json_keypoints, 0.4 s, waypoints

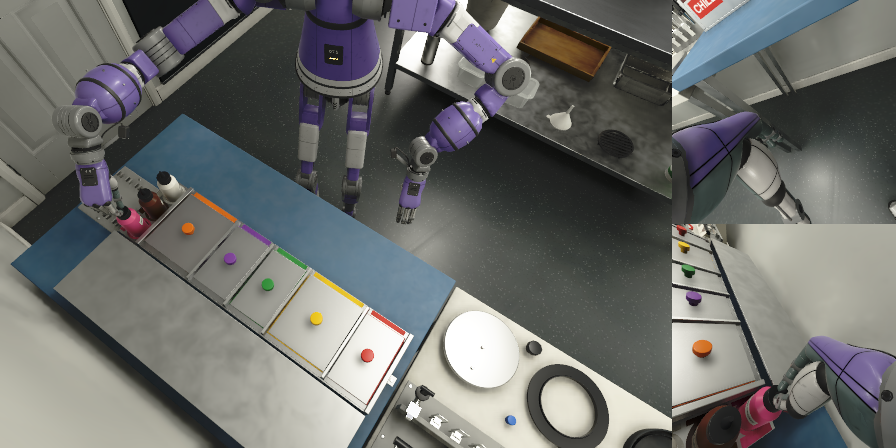R 574 -446 1023, 0 0 -100, 97 25 0, 0, tips 15 38 123, 17 56 124, 6 45 62, -10 43 56. L 274 279 751, -25 0 -97, -97 1 25, 96, tips 15 12 123, 21 -106 124, 4 -106 125, -13 -107 122. Base. Camera 961 127 1894, -45 -4 -89, -16 99 3
{"right": {"points": [573.4, -445.4, 1142.8, 564.2, -448.0, 1022.7, 583.6, -443.0, 1022.8], "thumb": [15.4, 37.7, 123.5], "index": [16.6, 56.4, 124.4], "middle": [6.5, 45.0, 62.3], "ring": [-9.9, 42.9, 55.8]}, "left": {"points": [303.1, 279.0, 867.0, 217.3, 279.2, 764.9, 329.8, 278.5, 736.4], "thumb": [15.1, 12.0, 123.1], "index": [21.1, -105.7, 124.2], "middle": [4.0, -106.2, 125.3], "ring": [-12.5, -106.9, 121.5]}, "base": [0.0, 0.0, 0.000]}

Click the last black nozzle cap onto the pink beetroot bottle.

{"right": {"points": [573.4, -445.6, 1132.4, 564.1, -448.3, 1012.4, 583.4, -443.3, 1012.5], "thumb": [15.9, 43.7, 122.0], "index": [17.1, 50.9, 122.9], "ring": [-9.9, 42.5, 56.3]}, "left": {"points": [302.8, 279.0, 866.6, 217.0, 279.2, 764.6, 329.4, 278.5, 736.0]}, "base": [-0.1, -0.1, 0.000]}
